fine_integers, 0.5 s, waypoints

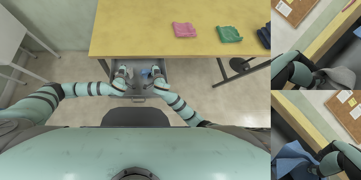R 443 -117 780, 44 0 -90, 90 0 44, 0, tips 13 31 105, 18 42 105, 1 43 105. L 444 71 781, 43 0 -90, -90 0 -43, 0, tips 13 -28 105, 18 -41 105, 4 -40 104. Base. Head 0 63. Camera 125 0 1323, 32 0 -95, 0 -100 0
44347,-11722,78013,19729,19687,4492,0,1338,3060,10503,1776,4207,10534,119,4304,10452,44352,7144,78091,-19772,19710,-4541,0,1337,-2788,10529,1786,-4093,10513,394,-4003,10442,0,0,0,-10,11004

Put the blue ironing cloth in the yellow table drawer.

39517,-11717,74358,20595,20567,3118,0,1717,6718,8426,1499,1933,9248,443,3198,9823,39552,7160,74376,-20636,20547,-3189,40,1802,-6576,8458,1465,-1805,9181,410,-3019,9890,0,-12,0,-18,10986
